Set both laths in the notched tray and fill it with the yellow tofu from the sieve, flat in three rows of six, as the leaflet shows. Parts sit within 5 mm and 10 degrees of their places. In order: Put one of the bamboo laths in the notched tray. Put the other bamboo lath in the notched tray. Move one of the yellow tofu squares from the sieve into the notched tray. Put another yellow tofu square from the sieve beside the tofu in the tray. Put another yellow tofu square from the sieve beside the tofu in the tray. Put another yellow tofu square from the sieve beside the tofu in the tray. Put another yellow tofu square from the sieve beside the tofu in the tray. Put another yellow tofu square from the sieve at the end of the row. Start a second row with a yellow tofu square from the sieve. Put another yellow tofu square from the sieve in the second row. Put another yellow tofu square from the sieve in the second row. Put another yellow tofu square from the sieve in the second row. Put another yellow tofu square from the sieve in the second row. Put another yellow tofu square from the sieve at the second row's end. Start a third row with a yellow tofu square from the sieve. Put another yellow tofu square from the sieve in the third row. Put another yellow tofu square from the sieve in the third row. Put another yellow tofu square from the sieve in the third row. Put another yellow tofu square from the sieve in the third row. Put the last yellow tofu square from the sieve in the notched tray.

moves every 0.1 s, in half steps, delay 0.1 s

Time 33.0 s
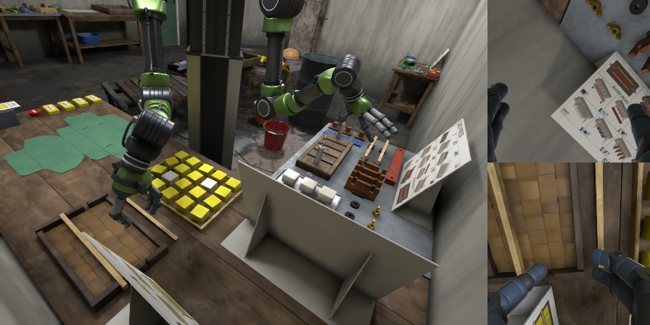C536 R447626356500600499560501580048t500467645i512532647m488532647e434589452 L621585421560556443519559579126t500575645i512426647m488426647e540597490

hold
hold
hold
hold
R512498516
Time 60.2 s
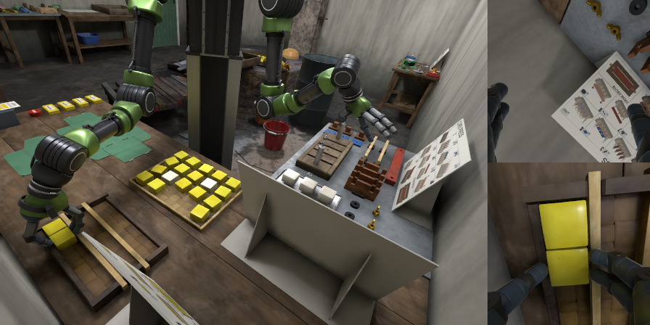C536 R395645351500600500559500580046t500468645i512531647m488531647e417589450 L621585421560556443519559579126t500575645i512426647m488426647e540597490

R505458509
R522442531
R550446570
R574466608500502500500
R589482629
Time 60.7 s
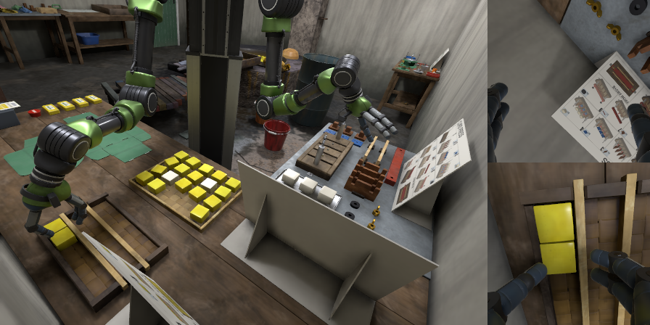C536 R399638355500600500559500580047t500467645i512532647m488531647e419591455 L621585421560556443519559579126t500575645i512426647m488426647e540597490

R593494636
R596498639500502500500
R596502639
R596502639502504499500
R594500638
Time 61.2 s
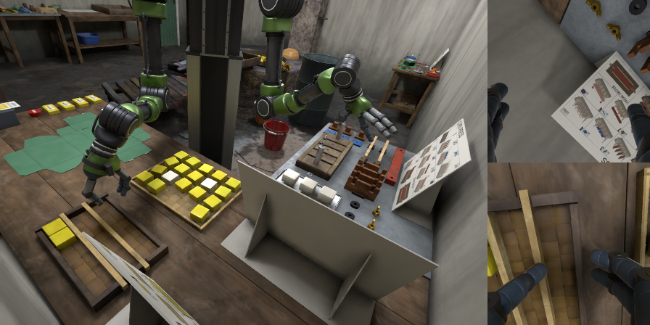C536 R418636383500600499561501580047t500467645i512532647m488531647e424597482 L621585421560556443519559579126t500575645i512426647m488426647e540597490

R596500639
R596500639503502500500
R596502639
R596502636502504499500
R594502638
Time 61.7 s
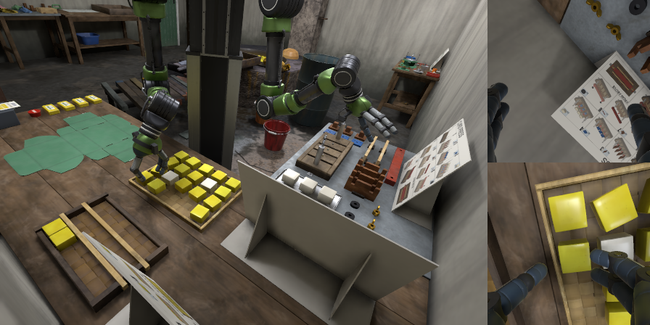C536 R439636412499600499562501578047t500467645i512532647m488531647e417597504 L621585421560556443519559579126t500575645i512426647m488426647e540597490

R593502636
R592502635502502499500
R584502623
R570502603
R548502572
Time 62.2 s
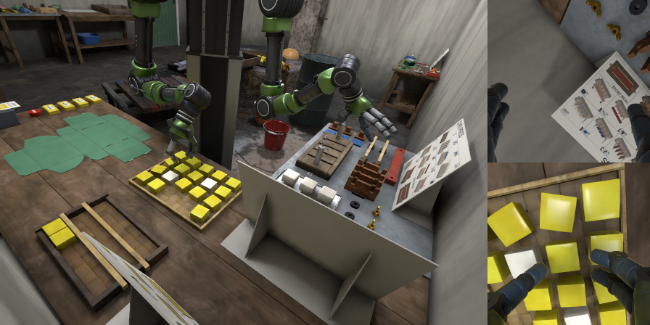C536 R459636440499600499563502577047t500467645i512532647m488531647e403594506 L621585421560556443519559579126t500575645i512426647m488426647e540597490

R527502540
hold
R502500506502502499500
hold
hold
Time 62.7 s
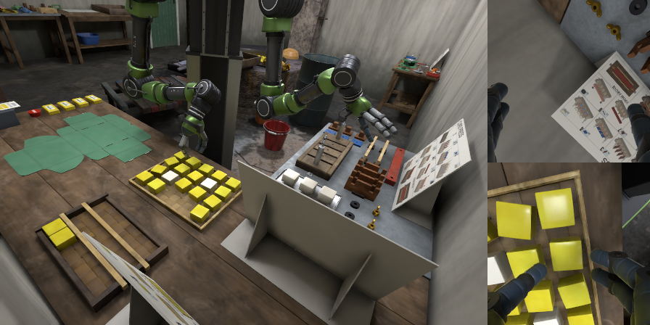C536 R465636449500600499564501577047t500467645i512532647m488531647e401595502 L621585421560556443519559579126t500575645i512426647m488426647e540597490

R502518499502500499500t500498500i500502500m500502500
R503534497
R502544499
R501540502
R500532503
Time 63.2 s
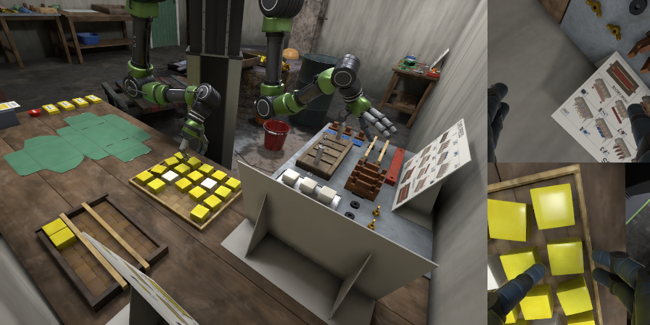C536 R466641449500600500564500577050t500466645i512533647m488533647e401595502 L621585421560556443519559579126t500575645i512426647m488426647e540597490

R501522504
hold
hold
hold
R498500501
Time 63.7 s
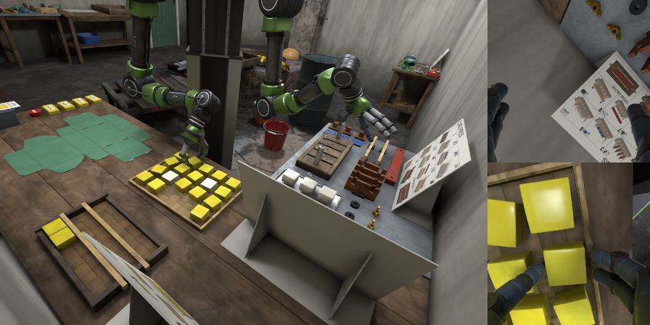C536 R466645449500600500564500577051t500465645i512533647m488533647e401595502 L621585421560556443519559579126t500575645i512426647m488426647e540597490

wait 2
Rt500505500i500495500m500495500
hold
Rt500505500i500495500m500495500
Rt500505500i500495500m500495500
Rt500501500i500499500m500499500
Rt500504499i500497499m500497499
Rt500507498i500495498m500495498
Ri500495499m500495499
R500486503i500495499m500494499
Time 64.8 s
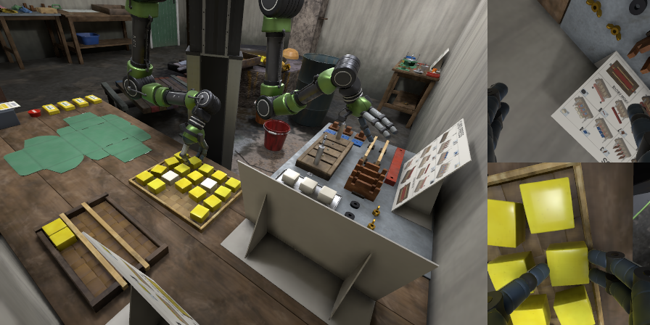C536 R466645449500600500564500577041t500470645i512529646m488529646e401594502 L621585421560556443519559579126t500575645i512426647m488426647e540597490

R500460503
R490438485i500494499
R472432453500498500500
R452444417
R436466389
